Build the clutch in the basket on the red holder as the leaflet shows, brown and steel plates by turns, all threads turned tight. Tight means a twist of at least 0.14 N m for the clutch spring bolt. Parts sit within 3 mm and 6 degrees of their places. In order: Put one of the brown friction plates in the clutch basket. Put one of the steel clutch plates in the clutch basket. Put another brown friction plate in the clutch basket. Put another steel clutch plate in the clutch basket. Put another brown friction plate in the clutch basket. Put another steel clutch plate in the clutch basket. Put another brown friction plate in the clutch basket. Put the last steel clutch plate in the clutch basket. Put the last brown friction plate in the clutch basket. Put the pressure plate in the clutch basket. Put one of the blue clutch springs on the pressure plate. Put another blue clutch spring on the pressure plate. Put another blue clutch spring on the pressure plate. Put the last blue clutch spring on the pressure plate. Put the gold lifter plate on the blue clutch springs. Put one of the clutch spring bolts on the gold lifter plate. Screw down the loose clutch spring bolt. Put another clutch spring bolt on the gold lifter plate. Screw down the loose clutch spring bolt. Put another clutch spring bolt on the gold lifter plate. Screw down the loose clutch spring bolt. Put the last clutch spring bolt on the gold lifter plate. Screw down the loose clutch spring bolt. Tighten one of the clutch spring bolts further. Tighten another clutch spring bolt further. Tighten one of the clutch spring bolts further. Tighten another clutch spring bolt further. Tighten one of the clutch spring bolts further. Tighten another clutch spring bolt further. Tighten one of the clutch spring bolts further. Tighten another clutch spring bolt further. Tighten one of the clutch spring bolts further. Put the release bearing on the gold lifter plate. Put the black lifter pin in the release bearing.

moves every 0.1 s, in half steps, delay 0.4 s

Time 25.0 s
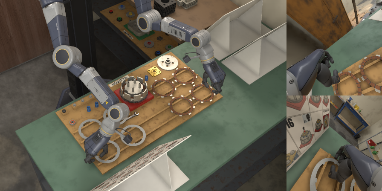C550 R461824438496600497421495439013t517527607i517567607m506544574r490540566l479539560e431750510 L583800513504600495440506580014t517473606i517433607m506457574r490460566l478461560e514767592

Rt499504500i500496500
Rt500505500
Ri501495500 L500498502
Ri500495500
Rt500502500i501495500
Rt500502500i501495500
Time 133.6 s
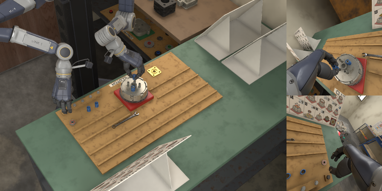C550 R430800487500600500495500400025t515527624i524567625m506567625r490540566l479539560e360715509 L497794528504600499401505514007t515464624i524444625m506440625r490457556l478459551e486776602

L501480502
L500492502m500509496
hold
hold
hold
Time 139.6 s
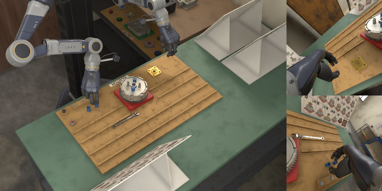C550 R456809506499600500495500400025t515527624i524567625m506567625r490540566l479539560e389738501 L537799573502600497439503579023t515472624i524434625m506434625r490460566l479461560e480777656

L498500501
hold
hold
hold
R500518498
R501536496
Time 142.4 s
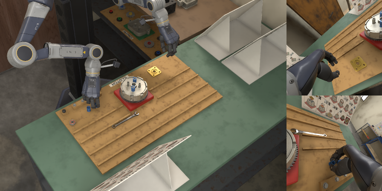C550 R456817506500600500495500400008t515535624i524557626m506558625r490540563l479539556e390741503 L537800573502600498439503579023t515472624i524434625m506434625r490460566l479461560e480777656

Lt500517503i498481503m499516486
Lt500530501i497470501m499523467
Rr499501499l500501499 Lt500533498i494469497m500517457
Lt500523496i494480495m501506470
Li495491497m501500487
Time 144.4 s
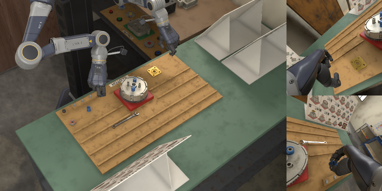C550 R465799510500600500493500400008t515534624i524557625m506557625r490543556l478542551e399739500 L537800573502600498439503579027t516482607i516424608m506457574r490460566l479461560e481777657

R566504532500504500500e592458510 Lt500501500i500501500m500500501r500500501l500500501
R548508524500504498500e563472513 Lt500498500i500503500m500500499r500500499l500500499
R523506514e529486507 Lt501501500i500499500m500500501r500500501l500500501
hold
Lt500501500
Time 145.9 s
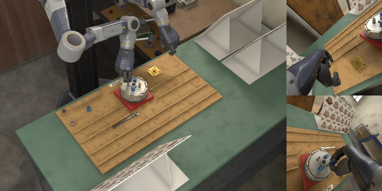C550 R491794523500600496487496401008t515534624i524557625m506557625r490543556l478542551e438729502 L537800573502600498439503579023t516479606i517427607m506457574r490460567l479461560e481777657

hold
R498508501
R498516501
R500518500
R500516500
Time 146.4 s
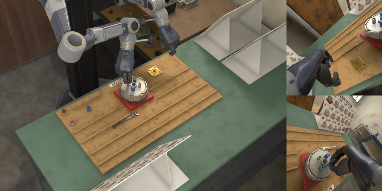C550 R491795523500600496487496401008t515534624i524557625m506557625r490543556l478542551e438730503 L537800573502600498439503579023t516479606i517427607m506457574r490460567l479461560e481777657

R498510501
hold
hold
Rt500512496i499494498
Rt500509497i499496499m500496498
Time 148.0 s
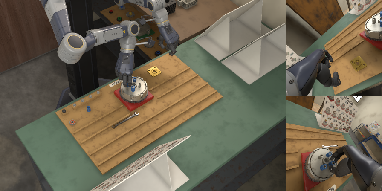C550 R491799523500600496487496401017t515530624i524561625m506562625r490543556l478542551e438732504 L537800573502600498439503579023t516479606i517427607m506457574r490460567l479461560e481777657

Rr500500502
Rl500500502
Rr500500501
R498496501t500499500i500502500m501501500l500500501
R498474500e501482494
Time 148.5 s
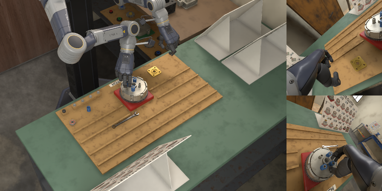C550 R491799523500600496487496401023t515528624i524565625m506566625r490541564l479539557e438732504 L537800573502600498439503579023t516479606i517427607m506457574r490460567l479461560e481777657

R491452496m500501500e501458486
R458454480500502500500e472450473
R424468463502504500500e431460463
R404490452504506501500e402474462
R397512449504506499500e390482471
R401530450502506499500e389488482
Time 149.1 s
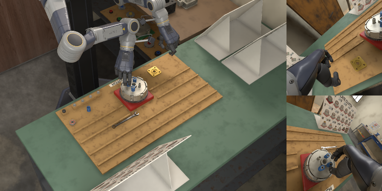C550 R491794523500600496487496401025t515527624i524567625m507566625r490540566l479539559e438728502 L537800573502600498439503579023t516479606i517427607m506457574r490460567l479461560e481777657

R406544455502506500500e395498493
R411552458502506500500e396510504
R419554460502504500500
R439552471502504500500
R463544483
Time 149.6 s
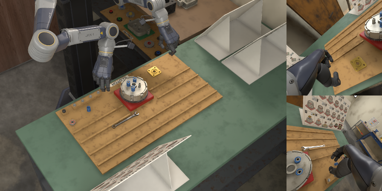C550 R466794510500600498482498402025t515527624i524567625m506567625r490540566l479539559e412721493 L537800573502600498439503579023t516479606i517427607m506457574r490460567l479461560e481777657

R483526492
hold
hold
hold
R500516500
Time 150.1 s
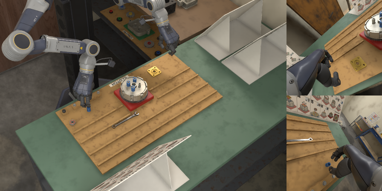C550 R448808500500600500478500402025t515527624i524567625m506567625r490540566l479539559e392723495 L537800573502600498439503579023t516479606i517427607m506457574r490460567l479461560e481777656

R500534498e512514501
R500536500
R502528500
R501516502
hold
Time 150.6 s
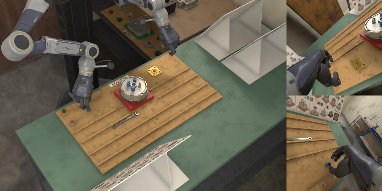C550 R447810500500600500478500402025t515527624i524567625m506567625r490540566l479539559e391725496 L537800573502600498439503579023t516479606i517427607m506457574r490460567l479461560e481777657

hold
hold
Rt500504500i499495500m500495500
hold
Rt500504500i500495500m500495500
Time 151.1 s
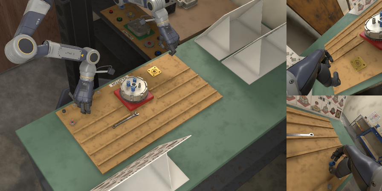C550 R448817499500600500478500402025t515527624i524567625m506567625r490540566l479539559e393728496 L537800573502600498439503579023t516479606i517427607m506457574r490460567l479461560e481777657

Rt500503500i500495500m500495500
Rt500503500i500495500m500495500
Rt500503500i500495500m500495500
Rt500499500i500495500m500499500
Rt500501500i500499500m500499500
Rt501506499i499498499m500497499r500500499
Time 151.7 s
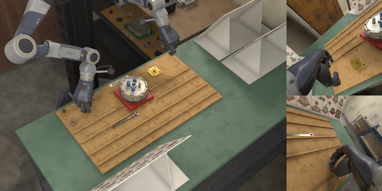C550 R448817499500600500478500402015t515531624i524561625m506560625r490540566l479539559e393728496 L537800573502600498439503579023t516479606i517427607m506457574r490460567l479461560e481777657

Rt501512497i499497498m500495498r500500497l500500498
Rt501510497l501500497
Ri499495499m500495498r500500497
Rr500500497l501501497
Rr500500497
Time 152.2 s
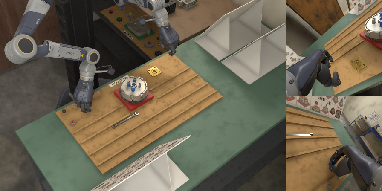C550 R448817499500600500478500402011t515532624i524557626m506557626r490540566l479539559e393728496 L537800573502600498439503579023t516479606i517427607m506457574r490460567l479461560e481777657

Ri499495498r500500497l500500498
R498494501r500500497l500500498
R498484501
R505472503
R519462509r499501498l500501499
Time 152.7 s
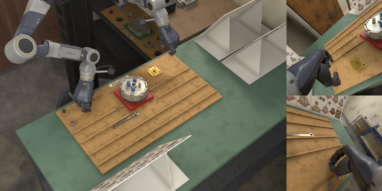C550 R448817499500600500478500402009t515533624i524557626m506557626r490540561l479539555e393728496 L537800573502600498439503579023t516479606i517427607m506457574r490460567l479461560e481777657

R537452515500498500500e531486491
R558444524500496500500e554490490
R573438530r500501499l500501499e566494491
R577436531500496500500e571494494
R577440529t500511497i499495498m500494497r500502499l500501499e578494500
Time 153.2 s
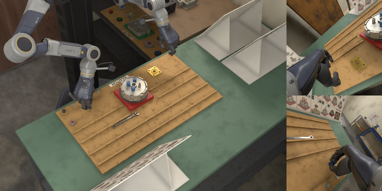C550 R449811500500600500478500403009t515533624i524556625m506557626r490541558l479540553e393726496 L537800573502600498439503579023t516479606i517427607m506457574r490460567l479461560e481777657

R581450532500496500500t501512497i499494498m499493497e582494503
R586464535500496500500t501513496e588500511
R590478536500496500500e592506520
R594490537500496500500e592506526
R594498537498496500500e591504532
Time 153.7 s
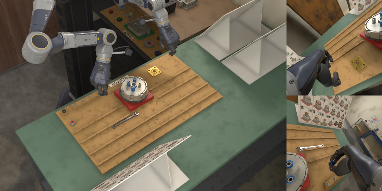C550 R469795507500600500481500402009t515533624i524556625m507557625r490542556l478541551e411723494 L537800573502600498439503579023t516479606i517427607m506457574r490460567l479461560e481777656

R585504533499496498500e575504532
R566508526500496498500e557506530
R541510518e534506521
R515506508
hold
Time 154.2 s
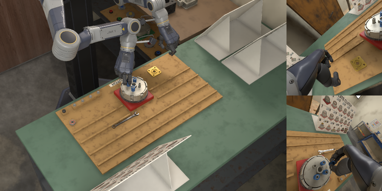C550 R494790517499600500485499401008t515534624i524556625m505557625r490543556l478542551e437724500 L537800573502600498439503579023t516479606i517427607m506457574r490460567l479461560e481777657

hold
hold
hold
R500506502494500499500
R501512504490500500500
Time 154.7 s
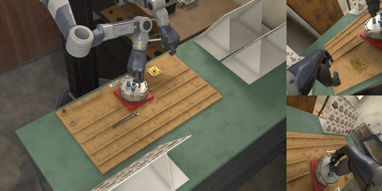C550 R504791521499600500486500401008t515534624i524556625m505557625r490543556l478542551e446725505 L537800574502600498439503579023t516479606i517427607m506457574r490460567l479461560e481777657

R499514504
R498514501498500501500
Rt500512497
hold
hold
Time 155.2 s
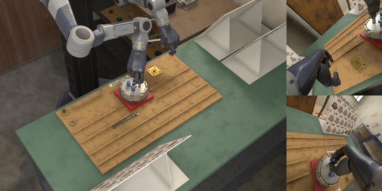C550 R504793521500600496486496401008t515534624i524556625m505557625r490543556l478542551e447726506 L537800573502600498439503579023t516479606i517427607m506457574r490460567l479461560e481777657

R498508501
R498516501
R498518500
R500516500
R498510501
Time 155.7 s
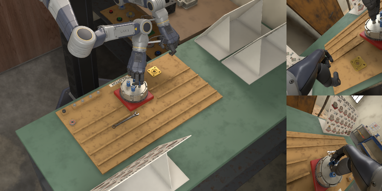C550 R504795521499600495486495401008t515534624i524556625m505557626r490543556l478542551e447727507 L537800573502600498439503579023t516479606i517427607m506457574r490460567l479461560e481777657

hold
hold
hold
Rt500506498i499497499m500496498
Rt500499500i500499500m500499500
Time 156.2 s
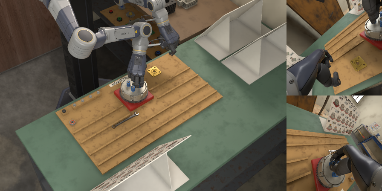C550 R504799521499600495486495401008t515534624i524556625m505557626r490543556l478542551e447729508 L537800573502600498439503579023t516479606i517427607m506457574r490460567l479461560e481777657

Rt500499500i500502500m500502500
Rt500498500i500503500m500503500
Rt500497500i500504500m500504500
Rt500494500i500508500m500508500r500499502l500499501
Rt500497500m500506500r500497503l501497503
Rr500499505l501498505
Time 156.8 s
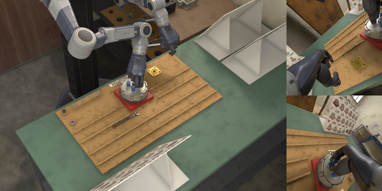C550 R504799521499600495486495401011t515532625i524558626m505558626r490543556l478542551e447729508 L537800573502600498439503579023t516479606i517427607m506457574r490460567l479461560e481777657

Ri500501500m501501500r500499504
Rl500500502
Rr500500502l500500502
Rr500500502
Rr500500502
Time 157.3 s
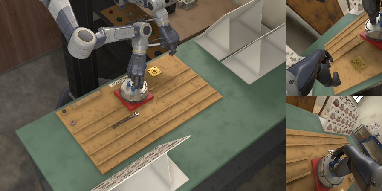C550 R504799521499600495486495401023t515527625i524566626m506566626r490541559l478539554e447729508 L537800573502600498439503579023t516479606i517427607m506457574r490460567l479461560e481777657

Rr500500502l501500502
Rr500500502
R498484500500498500500r500500502l500500502
R494458499500496500500l500500501e495476488
R473448493500482500500e470462470 L489506493
R440460486500456498500e422454446 L472518481
R412478479500438498500e383454439 L452532468
R401492476500432500500e363446446 L438546456
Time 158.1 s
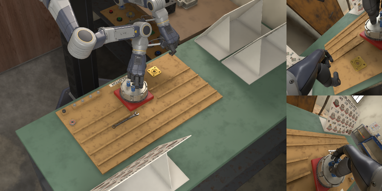C550 R504798521499600495487495401024t515528625i524566626m506566626r490541565l479539559e447729507 L537800573502600498439503579023t516479606i517427607m506457574r490460567l479461560e481777657

R400500478502430500500e349434462 L442552457
R402502481501428502500e340428482 L461548472498500500500
R425502488500446502500e373442498 L479534487
R464500497500476500500e441470504
R494500501502494500500
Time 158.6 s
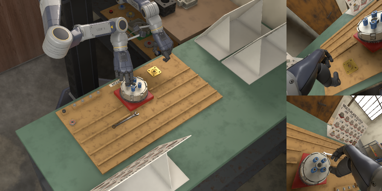C550 R488790516502600495529495405023t515528625i524566626m506566626r490541566l479539559e424716494 L528807567502600498439503579023t516479606i517427607m506457574r490460567l479461560e483776659

hold
L502500500
R479504495500484500500 L500510500
R440510486499456498500 L502526500
R411516479499436498500e372432545 L502534500
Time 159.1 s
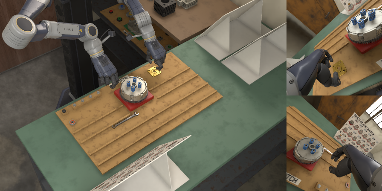C550 R472790513503600497564496423023t515528625i524566626m506566626r490541566l479539559e399704492 L522814562502600497439504579023t516479606i517427607m506457574r490460567l479461560e484776659

R400522480500430500500 L500532500
R400524480501428502500 L500524500
R400524478502428500500
R406522480502434500500
R418520482500442502500
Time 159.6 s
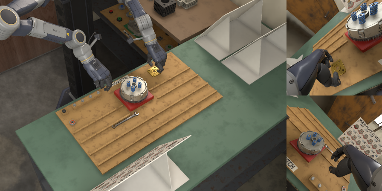C550 R462792510504600497583495444023t515528625i524566626m506566626r490541566l479539559e381696497 L523819562502600497439503579023t516479606i517427607m506457574r490460567l479461560e484776659

R443514488500458500500
R476504496502482500500
R496500499
R502498500500500502500
R501498502
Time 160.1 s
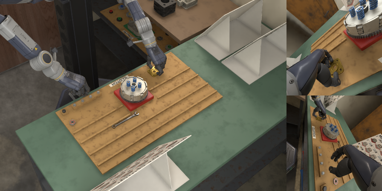C550 R436799504504600500600496505023t515528625i524566626m506566626r490541566l479539559e360689511 L523823562502600497439503579023t516479606i517427607m506457574r490460567l479461560e484776659

hold
Lt500496500i500504500
Lt501495500
Li501504500
Li501504500
